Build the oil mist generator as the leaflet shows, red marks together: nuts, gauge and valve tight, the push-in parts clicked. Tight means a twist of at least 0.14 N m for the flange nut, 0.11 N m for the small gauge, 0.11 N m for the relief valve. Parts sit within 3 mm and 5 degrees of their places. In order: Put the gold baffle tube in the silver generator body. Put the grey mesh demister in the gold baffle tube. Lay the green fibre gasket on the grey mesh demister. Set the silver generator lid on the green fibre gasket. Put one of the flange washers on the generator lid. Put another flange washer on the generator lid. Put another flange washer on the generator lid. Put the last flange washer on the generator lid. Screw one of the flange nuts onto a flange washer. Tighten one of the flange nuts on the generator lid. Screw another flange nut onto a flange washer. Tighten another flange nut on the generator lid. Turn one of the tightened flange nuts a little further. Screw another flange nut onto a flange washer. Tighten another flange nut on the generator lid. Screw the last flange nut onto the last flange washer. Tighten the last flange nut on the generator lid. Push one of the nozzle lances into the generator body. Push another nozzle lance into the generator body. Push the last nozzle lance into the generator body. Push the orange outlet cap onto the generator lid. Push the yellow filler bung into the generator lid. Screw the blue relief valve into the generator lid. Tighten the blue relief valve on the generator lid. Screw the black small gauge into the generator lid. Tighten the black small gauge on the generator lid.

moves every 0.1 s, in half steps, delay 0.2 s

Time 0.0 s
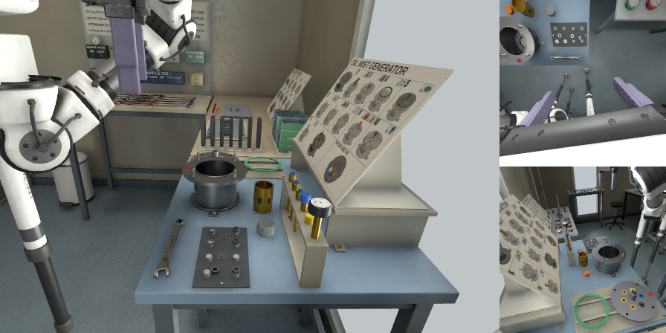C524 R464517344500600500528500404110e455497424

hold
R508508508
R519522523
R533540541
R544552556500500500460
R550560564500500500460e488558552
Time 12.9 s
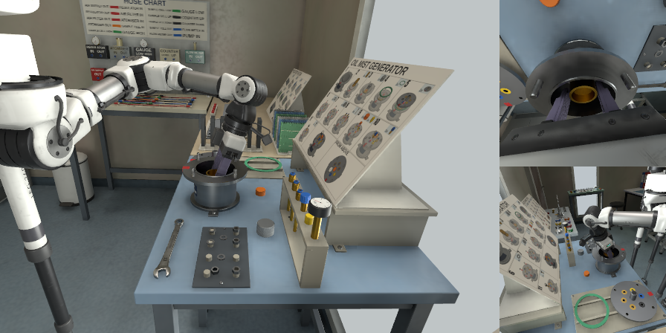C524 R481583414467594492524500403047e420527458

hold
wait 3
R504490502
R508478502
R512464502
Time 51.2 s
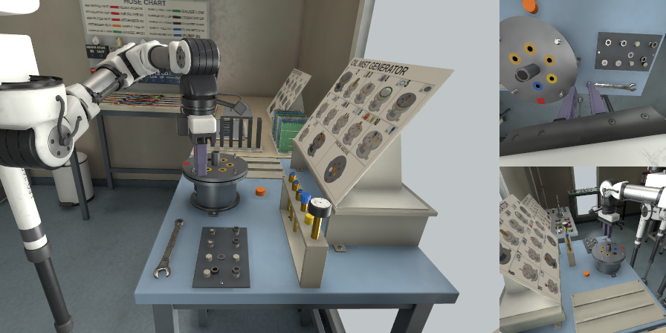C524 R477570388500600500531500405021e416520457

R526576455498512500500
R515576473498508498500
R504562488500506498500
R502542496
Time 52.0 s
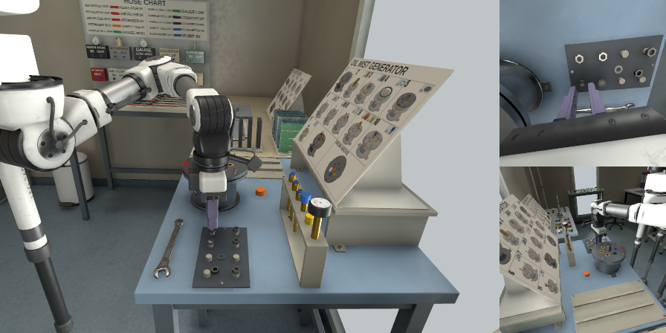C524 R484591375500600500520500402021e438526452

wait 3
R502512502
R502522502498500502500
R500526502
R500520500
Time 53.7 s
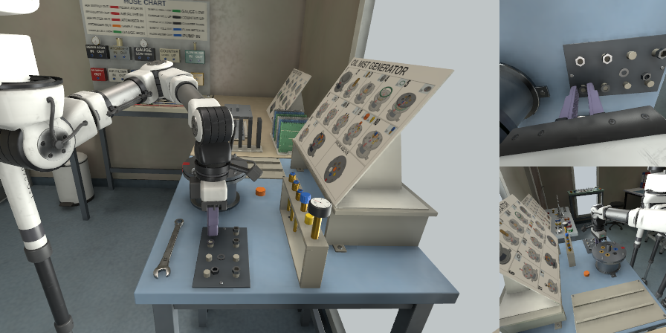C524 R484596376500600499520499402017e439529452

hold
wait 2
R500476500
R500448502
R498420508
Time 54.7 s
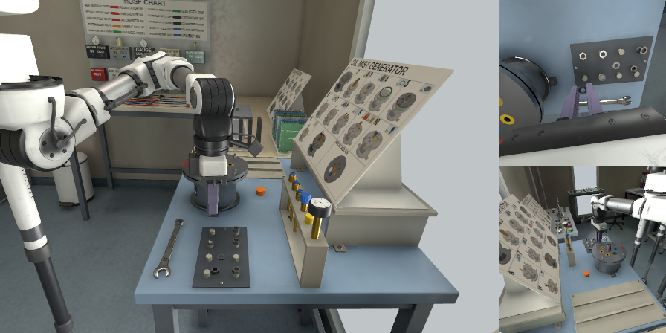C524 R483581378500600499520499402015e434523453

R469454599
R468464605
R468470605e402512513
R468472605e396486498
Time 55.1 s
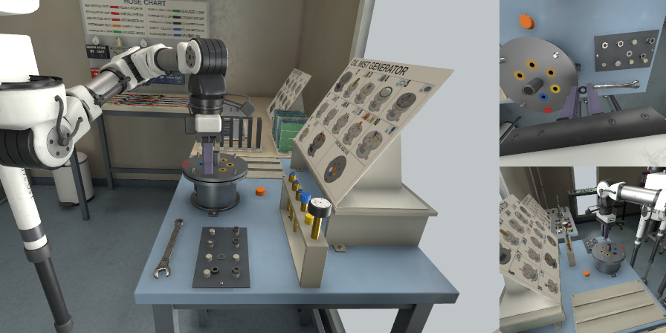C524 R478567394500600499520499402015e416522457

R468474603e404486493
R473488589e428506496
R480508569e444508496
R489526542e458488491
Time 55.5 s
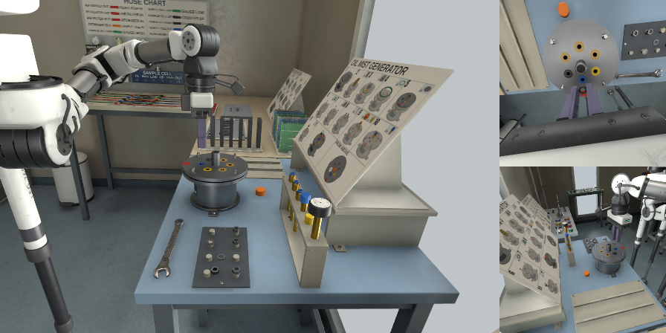C524 R471561416500600499520499402015e395523458

R493534518e476490493
R498524504
hold
hold
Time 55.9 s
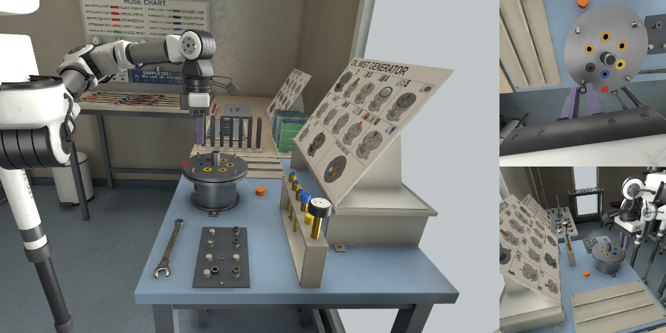C524 R468565426500600499520499402015e386523457

hold
hold
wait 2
R498514498
R496528496
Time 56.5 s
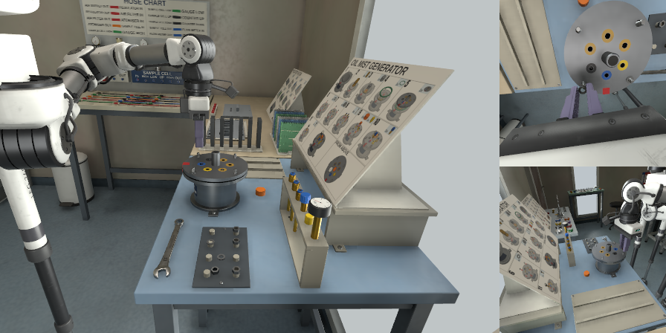C524 R468566426500600499520499402015e386523457

R496530498
R498522500
R498518500
R500516498
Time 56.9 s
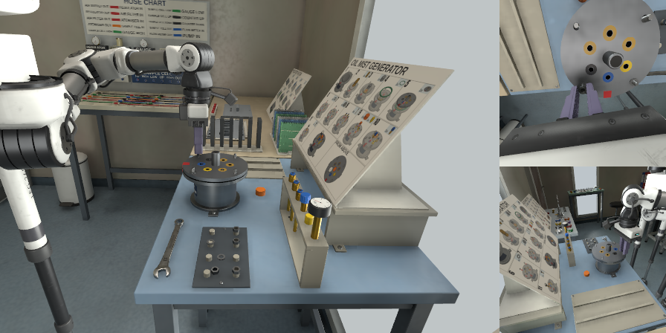C524 R468571426500600499520500402015e386525458

R500510500
R500504500
hold
hold
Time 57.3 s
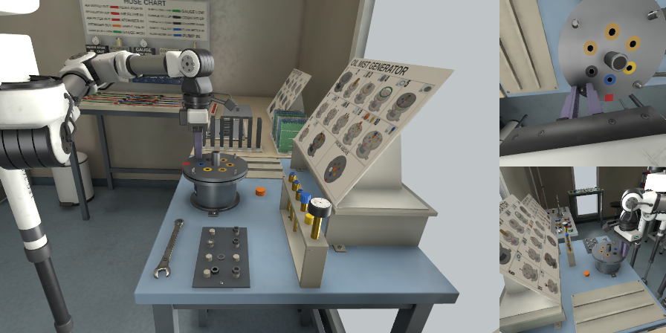C524 R468574426500600499520499402015e385527458

R500500500500500500506
hold
hold
hold
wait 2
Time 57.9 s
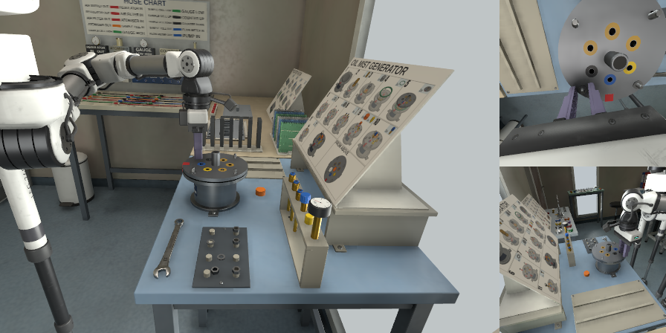C524 R467574425500600499520499402021e385527458

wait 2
R500486500
R502470498
R504456490
R507456474
R514476446e534466495
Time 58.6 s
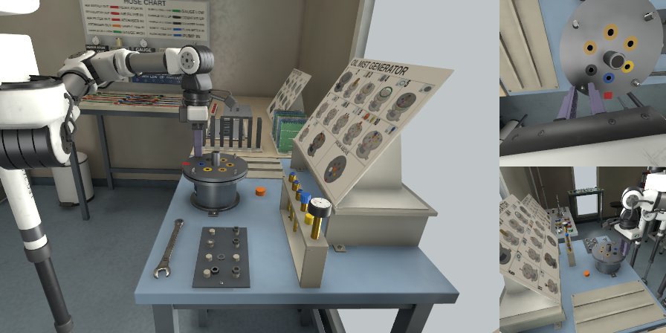C524 R468571425500600499520500402021e386525458

R521500421
R525516403
R530518397
R530518393500500498500e598486493
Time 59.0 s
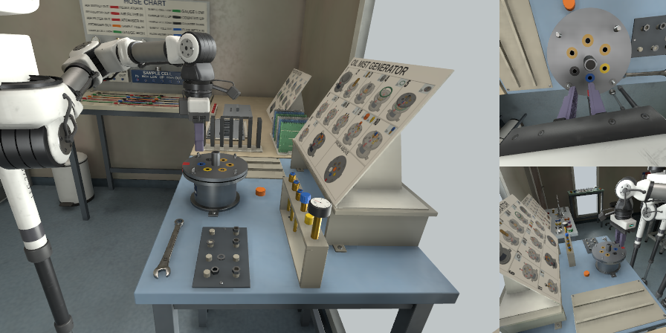C524 R470566415500600500520500402021e393519457

R530518393e610500492
R528520393e615500484
R528520393e623514478
R528532399e619516470
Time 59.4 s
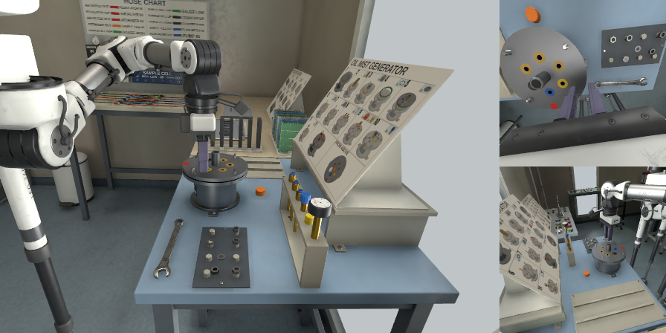C524 R477570393500600500520500402021e413516456

R525548407
R520566431
R512578454
R507568478
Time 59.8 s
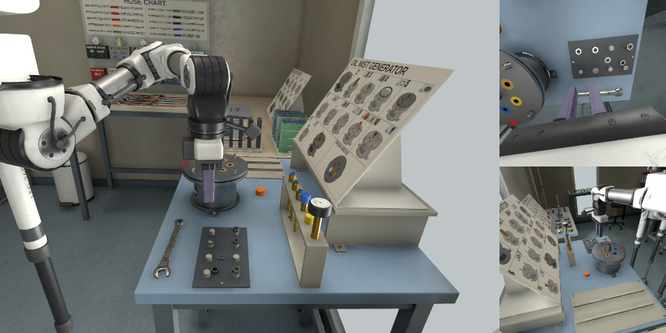C524 R483577372500600500520500402021e438518449

R502550492
R500526498
hold
hold
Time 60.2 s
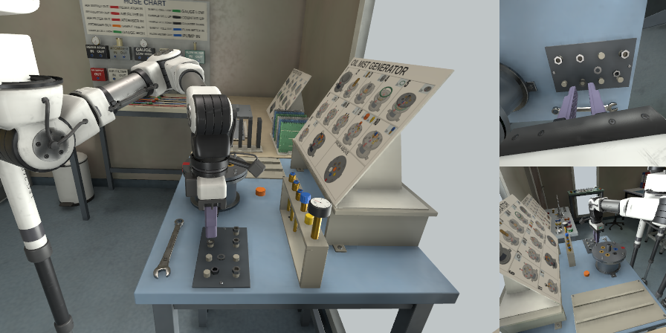C524 R485590366500600500520500402021e447522446

hold
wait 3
R500510502
R500522502502500500500
R500526502
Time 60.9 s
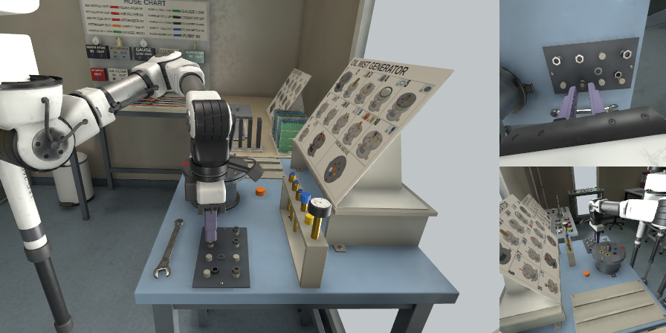C524 R485591366500600500520500402021e447522446

R500520500
hold
R500502500
hold
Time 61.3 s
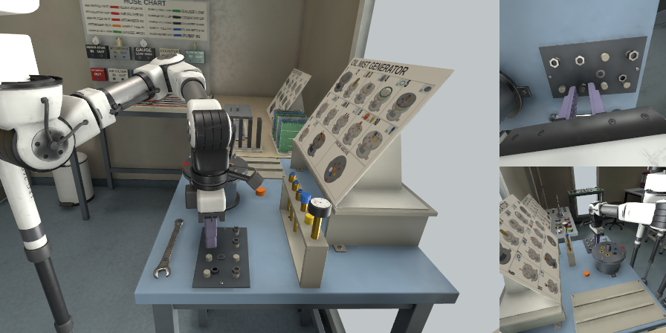C524 R485596366500600501520500402021e448524446

R500500500500500500497
R500500500500500500496
hold
hold
R500500500500500500497
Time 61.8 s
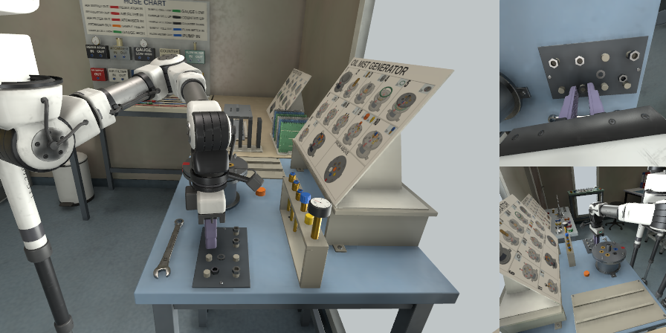C524 R485596366500600501520500402017e448524446

hold
hold
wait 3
R500478500
R500454502
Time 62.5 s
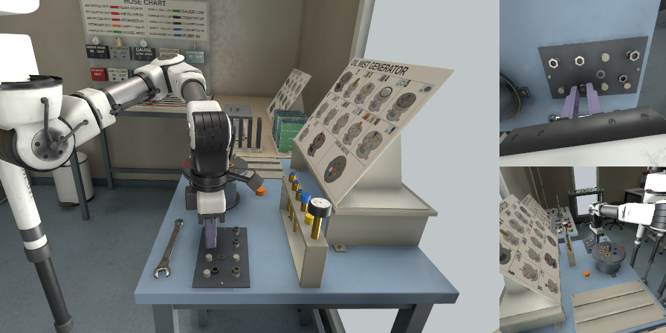C524 R485596366500600501520500402015e448524446

R502428508
R503414516
R507414538
R508424562
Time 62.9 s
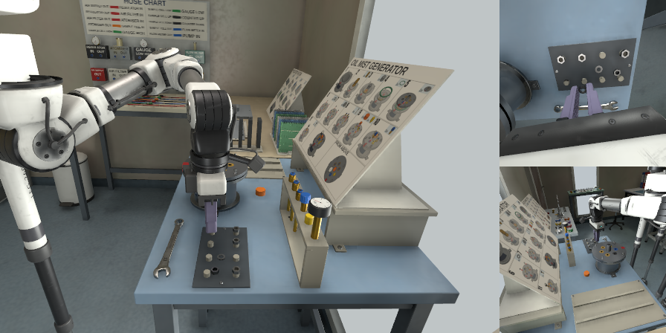C524 R485585367500600501520500402015e446521446

R511446584
R515464597
R515478601
R514484603
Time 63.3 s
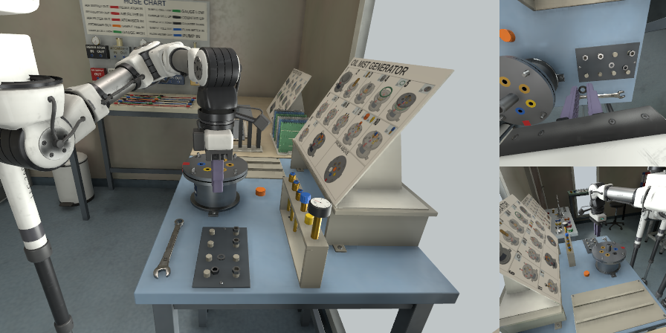C524 R486571381501600500520500402015e434518451

R514486605
R514486605e447512514
R514486603
R513486600
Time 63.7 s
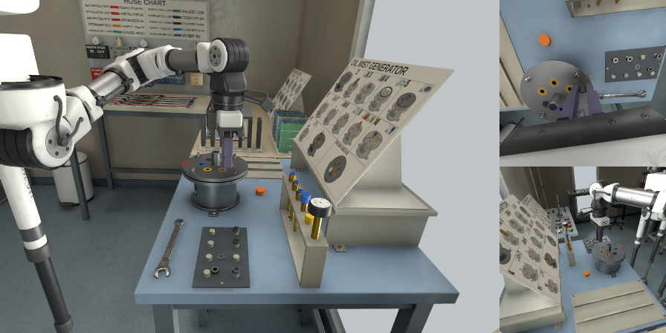C524 R489567403500600500520500402015e421522457

R513488589
R510490572
R506500546
R503510524
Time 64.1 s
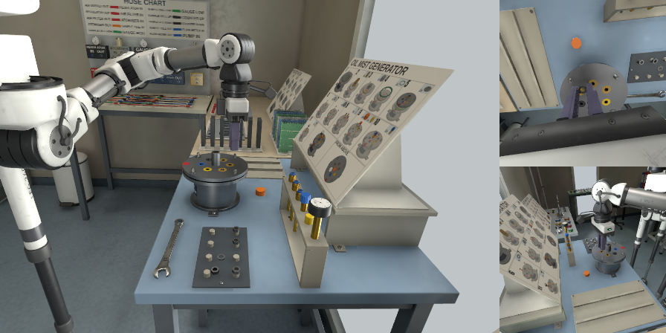C524 R492564422500600500520500402015e413525459

R502510508
hold
hold
hold
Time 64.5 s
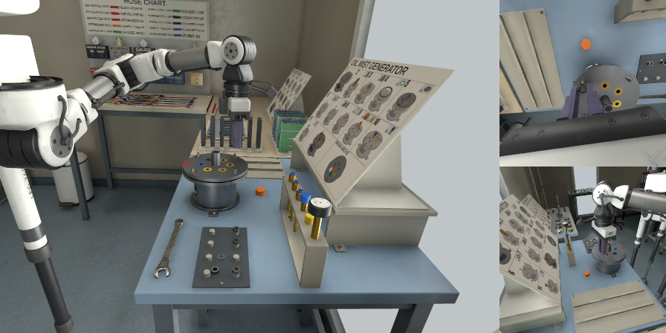C524 R492565427500600500520500402015e412526459

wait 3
R500516502
R498530502
R498532502
R500524500
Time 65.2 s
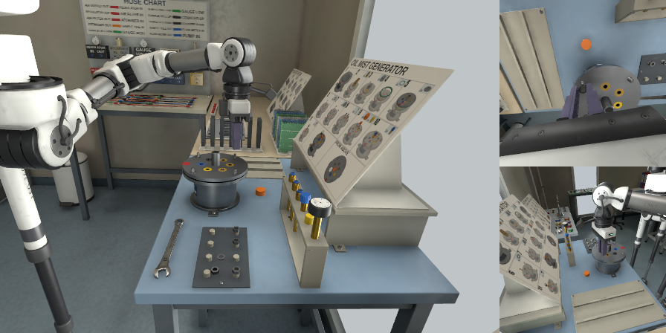C524 R492568427500600501520500402015e411527459

R500522500
R500518500
R500510500
hold
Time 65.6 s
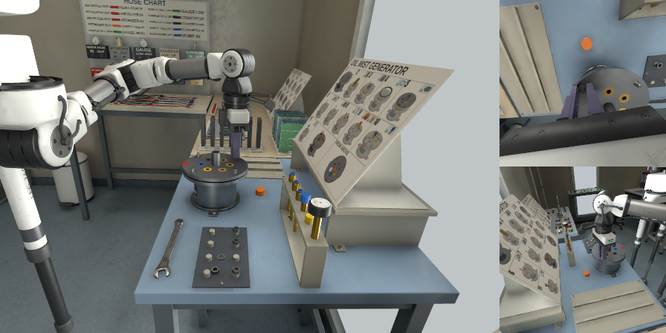C524 R492573427500600500520500402015e411530460

hold
hold
R500500500500500500506
hold
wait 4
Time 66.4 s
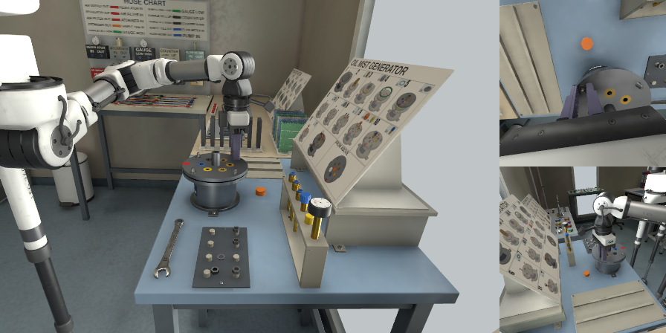C524 R492574427500600500520500402019e411531460

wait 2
R500486500
R500468498
R500450490
R499444478
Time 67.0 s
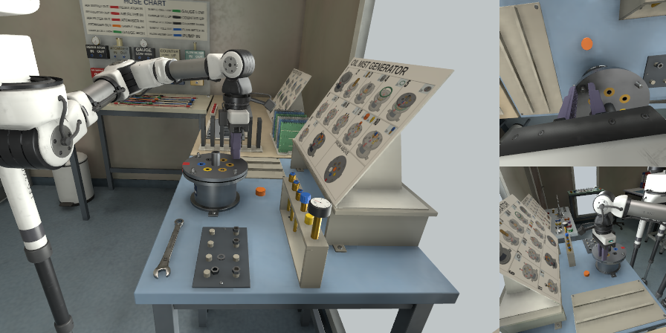C524 R492572427501600500520500402021e411530460

R498462450
R497490424e530476489
R499510404e538480489
R498518396e546484488
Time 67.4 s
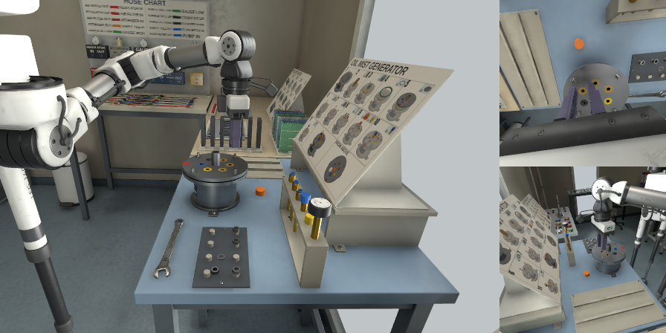C524 R492563420501600501520500402021e413525459

R498522394e555486484
R498522394498500502500
R496522394
R496522394
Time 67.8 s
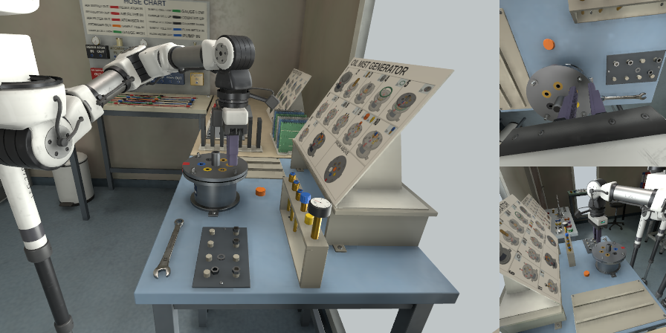C524 R492567398500600501520501402021e423521456

R498524394
R498526396
R497538402e572486456
R497552412e567496458
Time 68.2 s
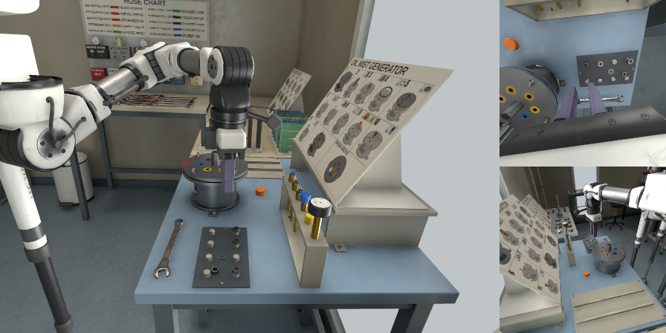C524 R491572376499600501520501402021e438518449

R496568434
R498578456
R499566480
R500546492
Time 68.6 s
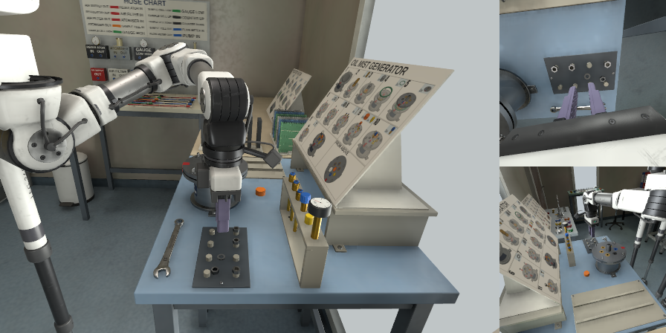C524 R491584359499600500520501402021e453517440

R500524498
hold
R500500502
hold
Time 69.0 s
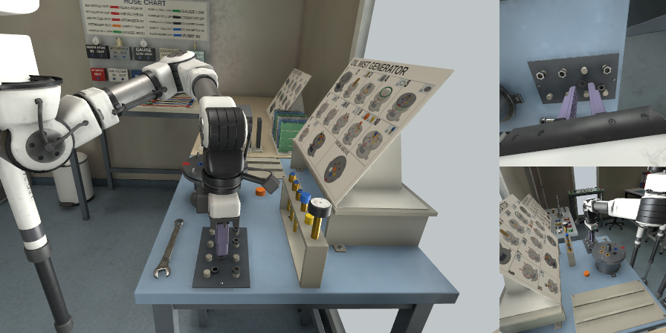C524 R491593358499600500520500402021e457522439

hold
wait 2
R500514500
R502526500500500498500
R502530500
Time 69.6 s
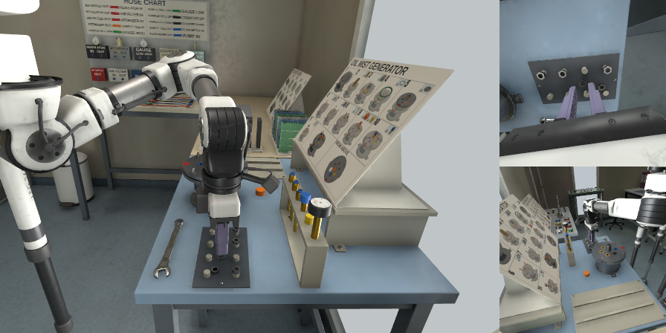C524 R491592358499600500520500402021e457522439

R500526500
hold
hold
R500502500
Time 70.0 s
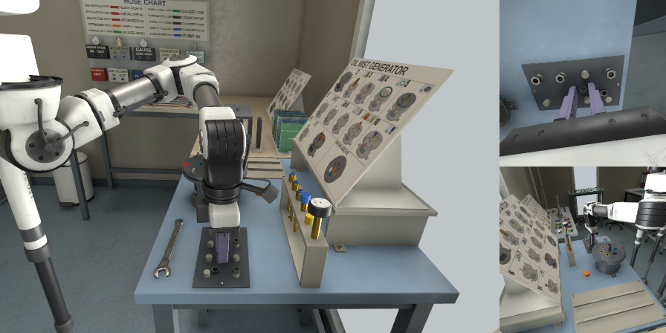C524 R491598358500600500520500402021e458524439

R500502500500500500497
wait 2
R500502500500500500496
hold
R500502500500500500497
hold
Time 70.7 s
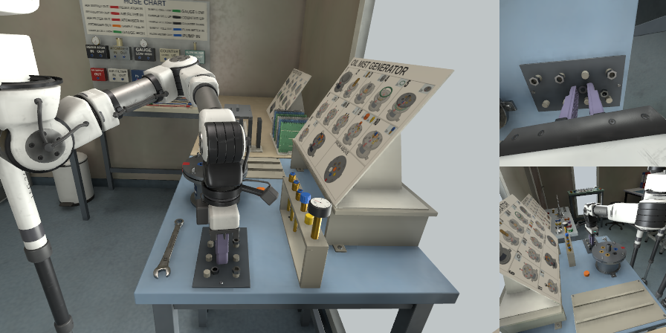C524 R491598358500600500520500402018e458524439

hold
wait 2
R500480502
R502456510
R503434532
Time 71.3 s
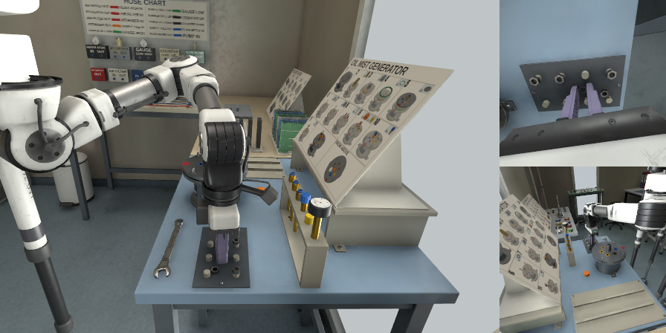C524 R491598358500600500520500402016e458524439

R504428554
R507432576
R507442590
R507448596
